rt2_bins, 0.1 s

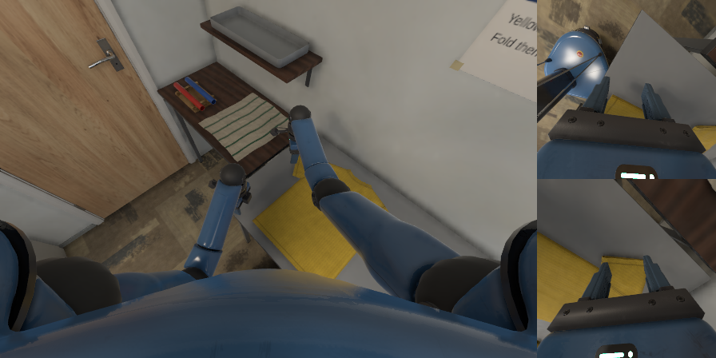R 647 -109 81, 0 0 -100, 100 3 0, 57. L 417 108 64, 0 0 -100, 91 -41 0, 57. Base. Head 0 60. Camera 97 0 821, 50 0 -87, 0 -100 0

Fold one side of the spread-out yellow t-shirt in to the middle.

0 130 124 126 128 127 119 100 126 118 128 128 128 116 100 128 128 128 128 128
